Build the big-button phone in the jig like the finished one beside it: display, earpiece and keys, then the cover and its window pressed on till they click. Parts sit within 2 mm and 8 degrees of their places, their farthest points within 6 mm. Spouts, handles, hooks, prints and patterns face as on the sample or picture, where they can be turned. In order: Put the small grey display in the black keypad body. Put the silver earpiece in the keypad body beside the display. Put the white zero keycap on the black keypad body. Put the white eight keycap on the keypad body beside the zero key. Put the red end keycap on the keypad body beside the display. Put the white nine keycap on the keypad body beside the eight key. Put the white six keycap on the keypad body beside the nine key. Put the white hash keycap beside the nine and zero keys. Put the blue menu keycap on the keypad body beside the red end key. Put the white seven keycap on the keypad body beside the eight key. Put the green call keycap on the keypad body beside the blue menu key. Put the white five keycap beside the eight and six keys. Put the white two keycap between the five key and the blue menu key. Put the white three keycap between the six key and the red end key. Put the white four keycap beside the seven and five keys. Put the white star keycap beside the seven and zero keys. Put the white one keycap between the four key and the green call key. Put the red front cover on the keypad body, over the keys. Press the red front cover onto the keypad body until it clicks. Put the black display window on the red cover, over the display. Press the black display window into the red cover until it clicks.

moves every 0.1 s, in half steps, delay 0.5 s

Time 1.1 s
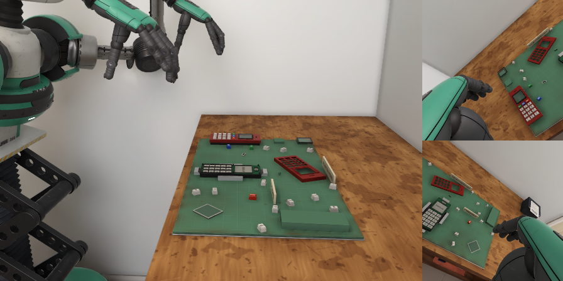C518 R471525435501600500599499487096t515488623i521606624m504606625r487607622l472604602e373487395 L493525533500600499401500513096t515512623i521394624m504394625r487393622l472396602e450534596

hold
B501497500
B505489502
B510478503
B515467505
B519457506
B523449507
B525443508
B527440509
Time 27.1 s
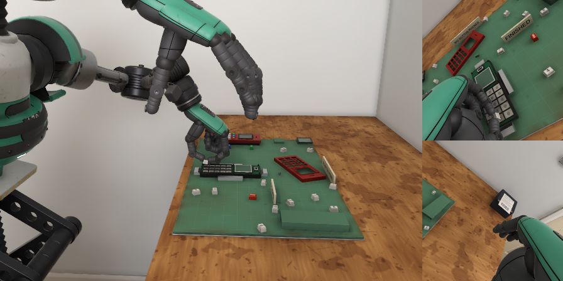C518 R499525372501600500600499494096t515488623i521606624m504606625r487607622l472604602e404487325 L500582471486599501401486502000t518465606i519445608m507456566r490458559l478459553e449551548

L500510500
L500506500
L499504502
hold
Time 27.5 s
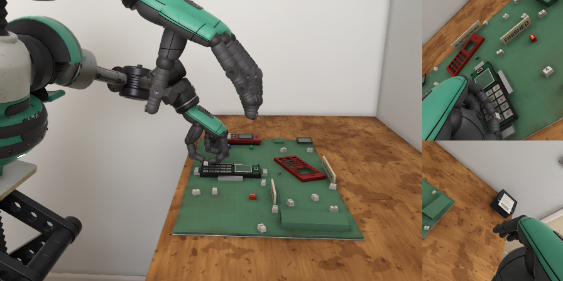C518 R499525372501600500600499494096t515488623i521606624m504606625r487607622l472604602e404487325 L500584471492600501400492505000t518465606i519445608m507456566r490458559l478459553e447551550

L500500500t500498499i501503498
Lt500499500i500501500
Lt500501500i500499500
Lt500502500i500498500
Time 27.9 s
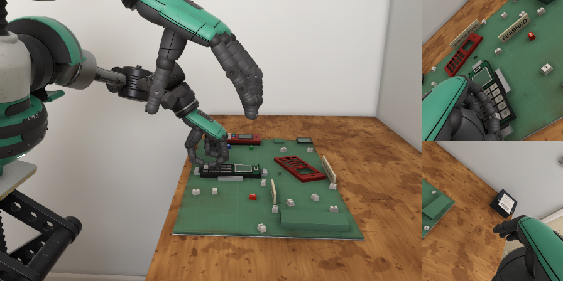C518 R499526372501600500600499494096t515488623i521606624m504606625r487607622l472604602e404487325 L500586471491600501400491505000t518465606i519445608m507456566r490458559l478459553e446551550

Lt500502500i500497500
Lt500503500i499497500
Lt500501500i499495500m500501503r500500502l500501502
Lt500499500m500501505l501502503
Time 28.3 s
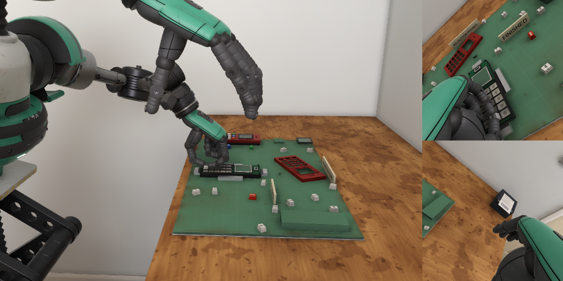C518 R499525372501600500600499494096t515488623i521606624m504606625r487607622l472604602e404487325 L500586471492600501400491505000t518466606i519445608m507456566r490458559l478459553e446551550

Lm500500502
L500496500m500500502r500500502l500500502
L500494500
Lr500501501
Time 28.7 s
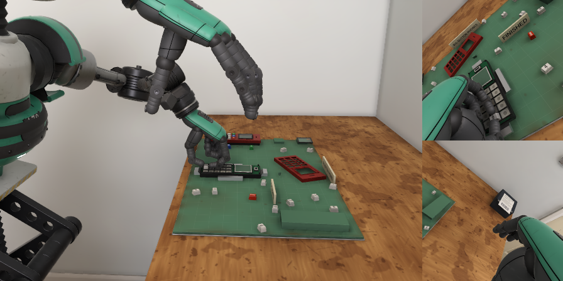C518 R499525372501600500600499494096t515488623i521606624m504606625r487607622l472604602e404487325 L500586471492600501400491505005t518468606i518442608m507456566r490458559l478459554e446552550

Lm500500502r500501502l500500501
Ll501500501
Lm499500502r500500502l501500501
L500498500m499500502r500500502l500500501
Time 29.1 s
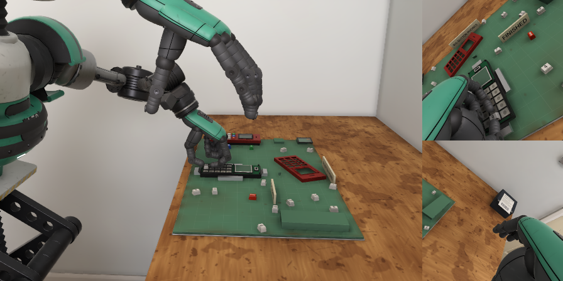C518 R499525372501600500600499494096t515488623i521606624m504606625r487607622l472604602e404487325 L500585471492600501400492505004t518467606i518439608m507457571r490458562l478460557e447551550

L500492500i500501500l500500501
L498484499500502500500
L502480489500506500500
L508480479500510500500t500503500i500497499
L513488464501518498500t500504500i500496499
L517496450499526497500
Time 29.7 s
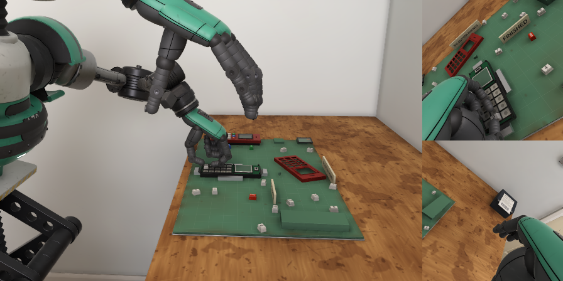C518 R499525372501600500600499494096t515488623i521606624m504606625r487607622l472604602e404487325 L500585471492600501400492505004t518467606i518438608m506457573r490459565l479460559e447551550

L522500434499534497500
L529500424499540497500
L533498412498544496500e543504447
L536500405498548496500e541500441
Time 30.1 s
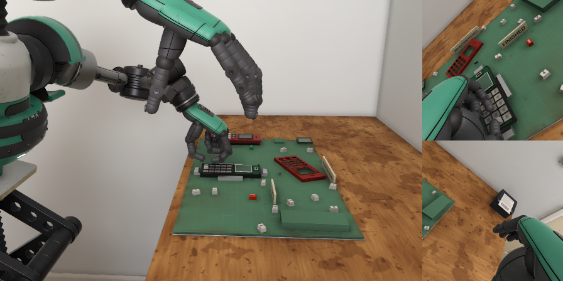C518 R499525372501600500600499494096t515488623i521606624m504606625r487607622l472604602e404487325 L502581467492600501401492512008t518469606i518436608m506457574r490459566l479460559e450551547

L536500400498552496500e541500434
L536498397496552495500
L536500397495552497500
L538500401495550497500
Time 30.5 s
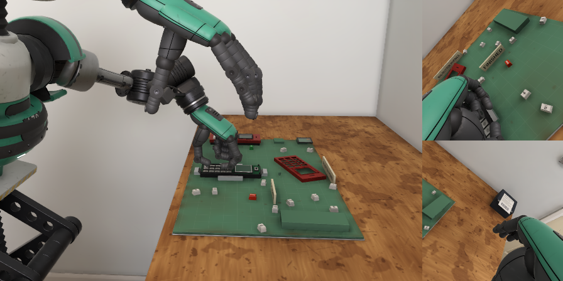C518 R499525372501600500600499494096t515488623i521606624m504606625r487607622l472604602e404487325 L507581452494600503408493539010t518471606i518435607m506457574r490459566l479460559e458553537

L535500409495546497500
L530500417495542497500
L526506429497538498500
L523514441497532498500
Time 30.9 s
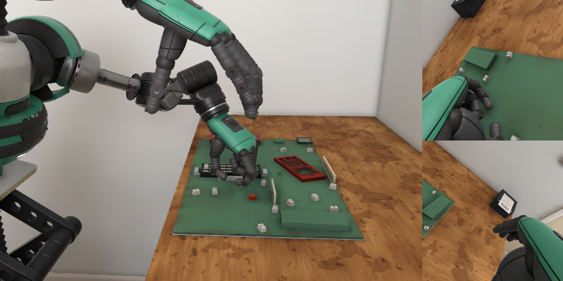C518 R499526372501600500600499494096t515488623i521606624m504606625r487607622l472604602e404487325 L514581433497600503425496566010t518471606i518435607m506457574r490459566l479460559e467553522

L518518457497522498500
L512516472497514498500
L506510487
hold
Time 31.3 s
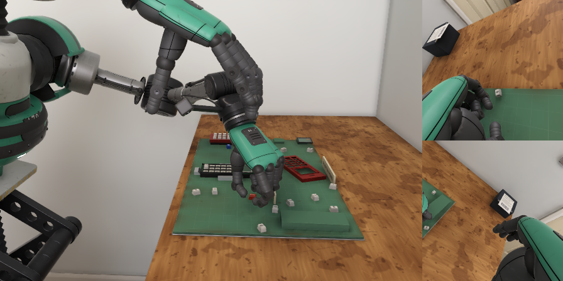C518 R499525372501600500600499494096t515488623i521606624m504606625r487607622l472604602e404487325 L522582413499600501453498588010t518471606i518435607m506457574r490459566l479460559e471551505

hold
L500498500500500500500
hold
hold
